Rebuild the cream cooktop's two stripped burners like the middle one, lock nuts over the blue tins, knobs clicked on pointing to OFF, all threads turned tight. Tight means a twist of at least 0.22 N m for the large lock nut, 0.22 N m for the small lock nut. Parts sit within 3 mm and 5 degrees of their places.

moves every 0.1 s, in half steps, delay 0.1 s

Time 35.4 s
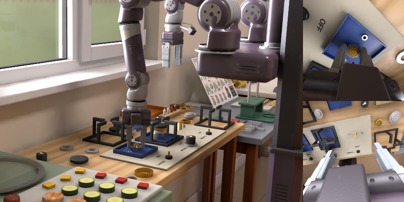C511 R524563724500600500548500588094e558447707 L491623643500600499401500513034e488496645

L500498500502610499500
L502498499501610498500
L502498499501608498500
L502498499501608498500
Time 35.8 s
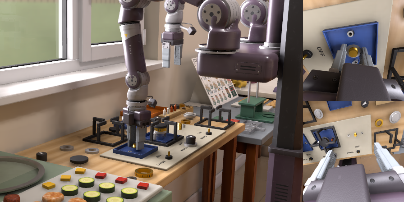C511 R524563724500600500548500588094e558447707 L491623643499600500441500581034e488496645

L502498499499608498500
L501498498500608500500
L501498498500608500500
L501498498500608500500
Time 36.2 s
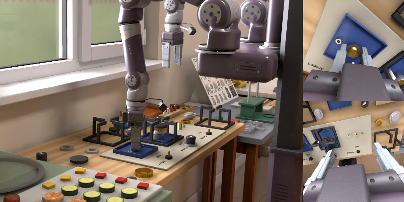C511 R524563724500600500548500588094e558447707 L491623643500600500518500598034e488496644

L501498498499608498500
L501498498499608498500
L501498498502608499500
L501498498502608499500
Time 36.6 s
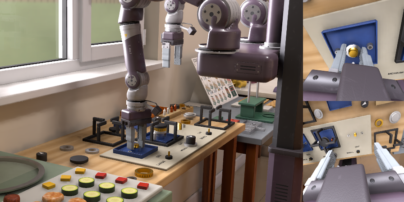C511 R524563724500600500548500588094e558447707 L491623643500600500578500563034e488496645

L501496498502608499500
L501496498499608498500
L499496498499608498500
L499496498499608498500
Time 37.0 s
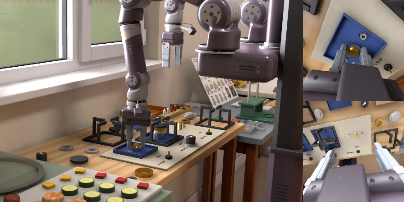C511 R524563724500600500548500588094e558447707 L491623643499600500597500477034e489496644

L499496498501608498500
Re500500500 L499496498501610498500e492498502
L499496498500610500500
L499496498500608500500
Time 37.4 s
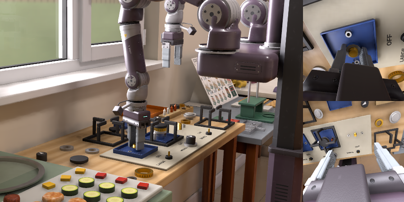C511 R524563724500600500548500588094e558447707 L491623643500600500550500414034e488496644

L499496498500602500500
L499496498500578500500
L499496498500550500500
L499496498500524500500
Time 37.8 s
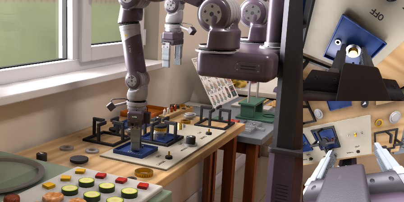C511 R524563724500600500548500588094e558447707 L491623643500600500481500402034e488496645

hold
hold
L499496498500500500512
hold
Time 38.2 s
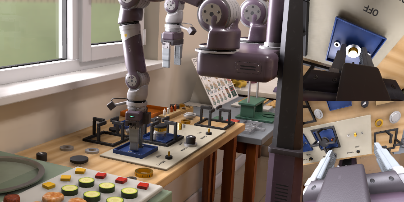C511 R524563724500600500548500588094e558447707 L491623643500600500471500404034e488496645

hold
hold
L502498499500496500500
L502498499500484500500
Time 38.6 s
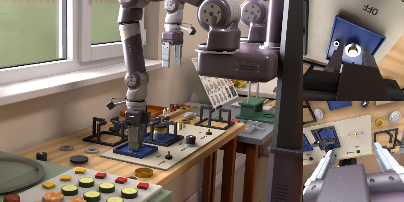C511 R524563724500600500548500588094e558447707 L491623643500600500471500404046e488496645

L502498499500466500500
L502500499500434500500
L502500499500408500500
L502498499498396501500
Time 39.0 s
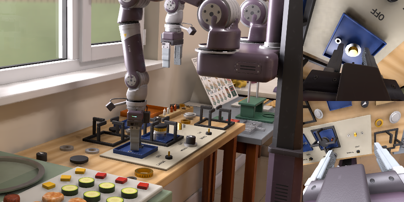C511 R524563724500600500548500588094e558447707 L491623643500600500498500400046e488496644

L502498499499392502500
L502498499501392502500
L502498499500392500500
L499498498500392500500
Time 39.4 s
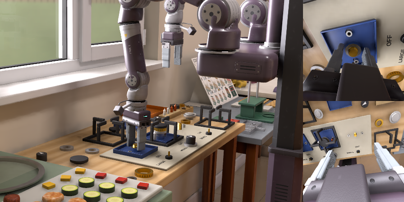C511 R524563724500600500548500588094e558447707 L491623643500600500570500428046e488496644

L500498500498392501500
L502498499498392501500
L502498499500392500500
L502500499501394502500
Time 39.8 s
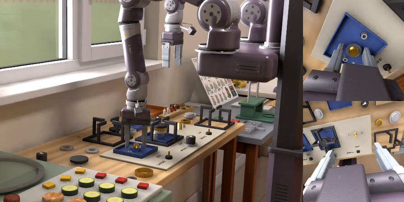C511 R524563724500600500548500588094e558447707 L491623643500600500600500501046e488496644

L502500499500394500500
L502498499500392500500
L501498498498392501500
L501498498498392501500
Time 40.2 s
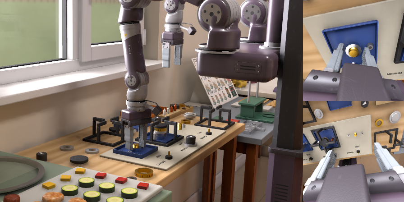C511 R524563724500600500548500588094e558447707 L491623643500600500569500572046e489496644

Re500500500 L502498499500392500500e492500502
L502498499501392502500
L502500499501392502500
L502500499500394500500
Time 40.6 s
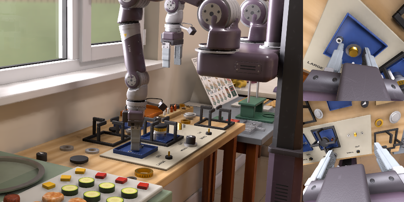C511 R524563724500600500548500588094e558447707 L491623643500600500495500600046e488496645

L502498499500394500500
L501498498500392500500
L502498499500396500500
L502498499500422500500
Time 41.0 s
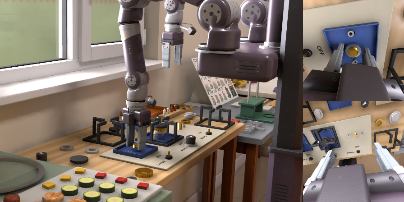C511 R524563724500600500548500588094e558447707 L491623643500600500425500566046e488496644

L500500500498450501500
L500504500498476501500
L502508499
hold
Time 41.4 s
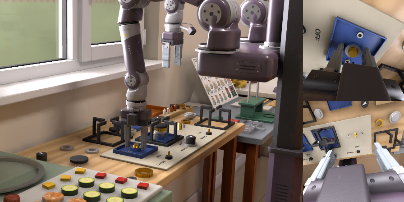C511 R524563724500600500548500588094e558447707 L491623643500600499404501529046e488496645

hold
hold
L502498499502500501460
L502498499502500501460
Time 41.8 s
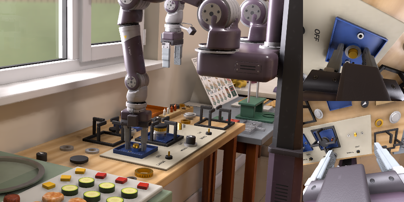C511 R524563724500600500548500588094e558447707 L491624643500600499404500529046e488497645

L501500498500500500460
L499500498500500500490
L499500498500508500490
L500500500500524500490
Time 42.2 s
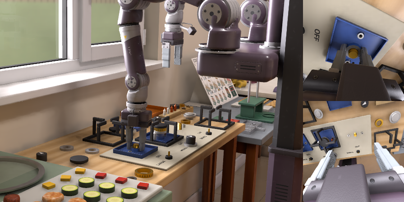C511 R524563724500600500548500588094e558447707 L491624643500600500404500529034e488497644

L500500500500548500500
L500500500500578500500
L499500498500596500500
L501500498500602500500
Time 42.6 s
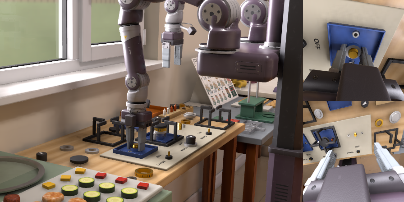C511 R524563724500600500548500588094e558447707 L491624643500600500421500561034e488497645

L501500498500604500500
L501500498499604498500
L501500498499602498500
L501500498499602498500
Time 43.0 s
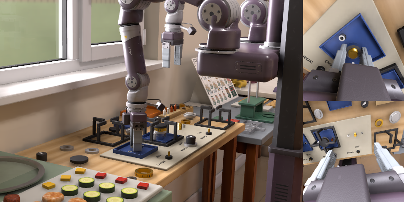C511 R524563724500600500548500588094e558447707 L491624643500600500485500599034e488497645

L501500498499604498500
L501500498499604498500
L501500498501602498500
L501498498501602498500
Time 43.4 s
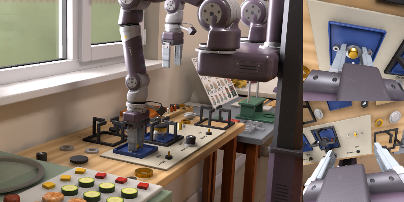C511 R524563724500600500548500588094e558447707 L491624643500600500558500581034e488497645

L501498498502604499500
L501498498502604499500
L501498498501604498500
L499498498501604498500
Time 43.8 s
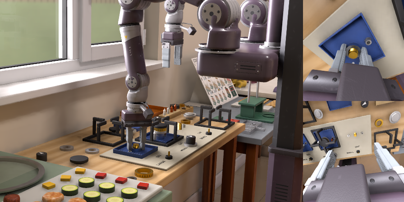C511 R524563724500600500548500588094e558447707 L491624643499600500598501518034e488497645

L499498498499602498500
L499498498499602498500
L499498498499588498500
L499498498499562498500
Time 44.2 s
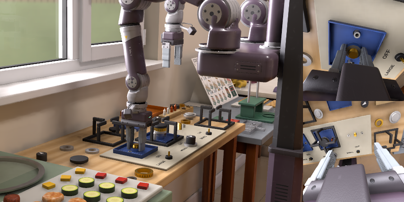C511 R524563724500600500548500588094e558447707 L491624643499600500583500444034e489498644

L499500498499536498500
L499500498500516500500
hold
hold
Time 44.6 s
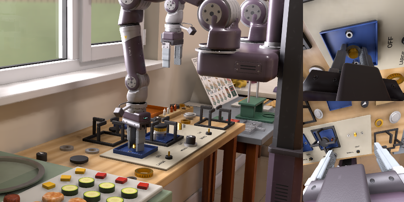C511 R524563724500600500548500588094e558447707 L491625643500600500563500422034e488498644

R501498498500500500460 L499500498500504500512
R501498498500500500460
R501498498500500500460
R502498499500500500472
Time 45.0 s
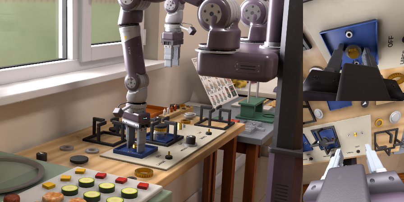C511 R524563724500600500548500588043e558447707 L491625643500600500562500421046e488498644

hold
hold
R501502502e500500500 L501494498500498500500e493496504
R499522517e486518516 L501472487500490500500
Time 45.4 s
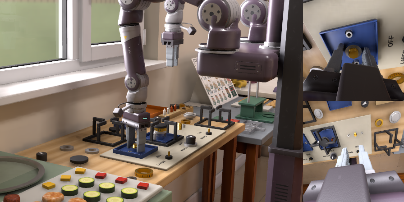C511 R524563724500600500548500588026e558447707 L491625643500600500562500421046e488498644

R498542536e472534535 L503450472500476500500
R497558551500502500500e465546547 L499446451500456500500
R498568559e463554554 L499452430500438500500
R498572561 L499456421498428501500
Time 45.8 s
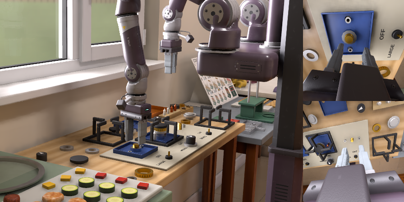C511 R523573733500600500548500588026e553453714 L490615635500600500579500438046e486489639

R496570561502502501500 L500460419498424501500
R496570561 L500462417498426501500
R496570561501502502500 L498462418499426498500
R496572561 L498466419499426498500
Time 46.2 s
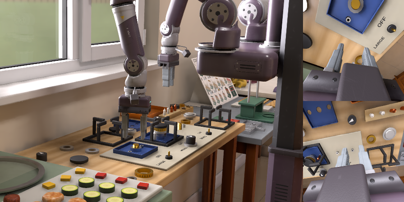C511 R522588746500600500549500587026e547467726 L489607617500600500599501488046e483481621

R496572561 L498470419498426501500
R497572563502502499500 L500472417498426501500
R496568561 L500474417498426499500
R496560553502502501500 L498478419498426499500
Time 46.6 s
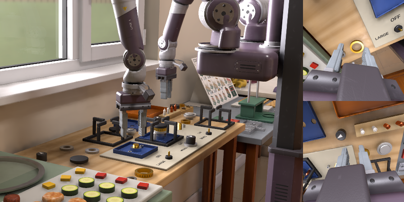C511 R521604760501600499550501586026e544483736 L489600600500600501591500542046e485474601

R497548542 L499482421498426499500
R501528525 L499486423498430501500
L500488434498440501500
L499492461500464500500
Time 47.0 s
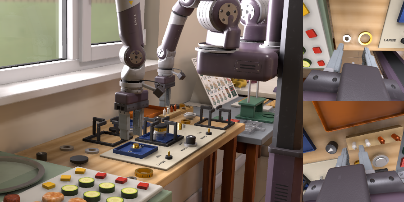C511 R520613767500600499551500586026e544495742 L488597583500600500558500581046e490470585

L500498485
hold
hold
hold
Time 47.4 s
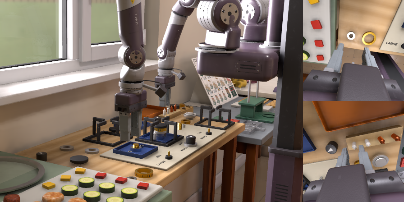C511 R520612767500600500551500586026e544495742 L488596580500600500549500587046e492469581

hold
R504496499
hold
R502498501
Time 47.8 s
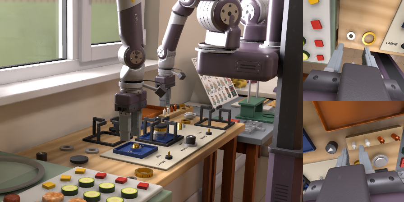C511 R520612767500600500551500586026e544495742 L488596580500600500549500587046e492469581

L502498501
hold
R502498499
R502508499
R502524501
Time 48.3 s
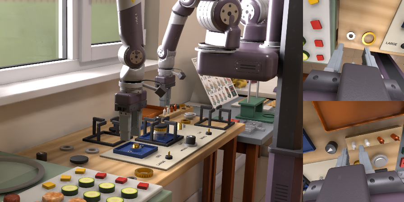C511 R520612767500600500551500586026e544495742 L488596580500600500549500587046e492469581

R502536501 L502498499
R502538501
R502528499
R502512499
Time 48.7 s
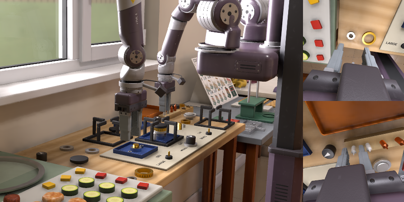C511 R520619767500600500551500586026e543501743 L488596580500600500549500587046e492469581

hold
hold
R502498499500500500474
hold
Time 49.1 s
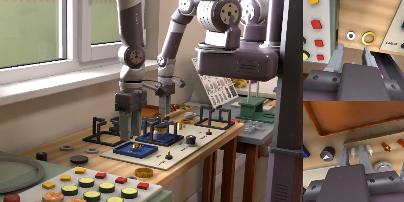C511 R520621767500600500551500586026e543503743 L488596580500600500549500587046e492469581

hold
hold
R502496499
R501478496
R498458486
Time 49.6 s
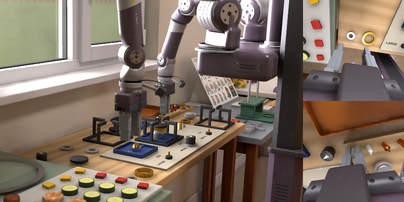C511 R520620767500600500551500586010e543503743 L488596580500600500549500587046e492469581

R493458458498502501500
R486468429
R482476412
R480478404500500500500
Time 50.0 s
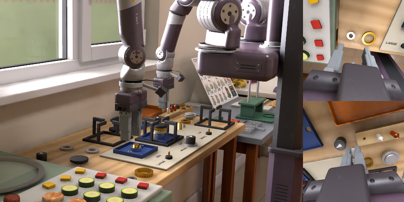C511 R518613757500600500552500586010e541494738 L488596580500600500549500587046e492469581

R478478400
R478478400
R479478402498502501500
R479478402
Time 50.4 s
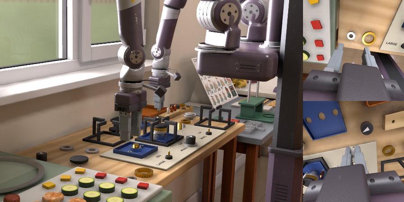C511 R512608735500600501552500586010e535487724 L488596580500600500549500587046e492469581

R479478402
R478478400
R478478400
R479478402498502499500
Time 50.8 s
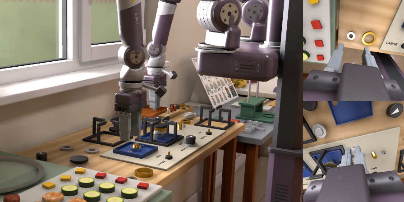C511 R507604717499600500552500585010e531482709 L488596580500600500549500587046e492469581

R479478402
R477480401
R477490401
R477500401
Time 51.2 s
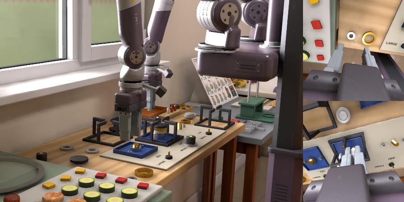C511 R501599693500600500553500585010e529478693 L488596580500600500549500587046e492469581

R479512402498502501500
R479522402
R479526402
R477526403
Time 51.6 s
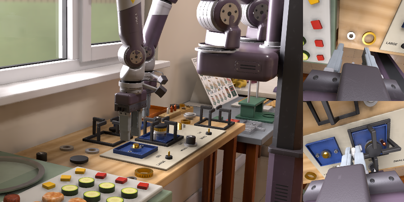C511 R496603671500600500554500584010e527482678 L488596580500600500549500587046e492469581

R477528403499502502500
R479528402
R479528402
R478530406498500501500
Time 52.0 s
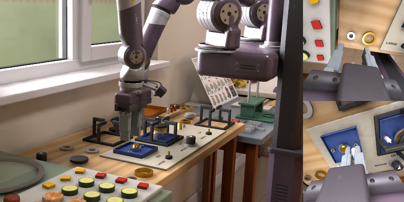C511 R491609650500600500555500584010e527492665 L488596580500600500549500587046e492469581

R482534420
R487536439
R495524466
hold
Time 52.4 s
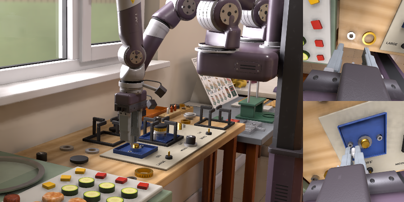C511 R487616635501600500555500584010e527504655 L488596580500600500549500587046e492469581

hold
hold
hold
hold
R498500499
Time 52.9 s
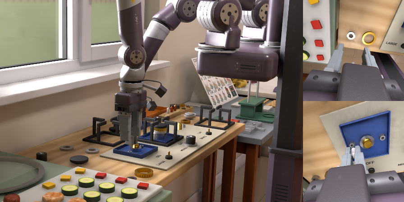C511 R487616635500600499555501584010e527506654 L488596580500600500549500587046e492469581

R494502500
R496504501
R500506500
R500508500
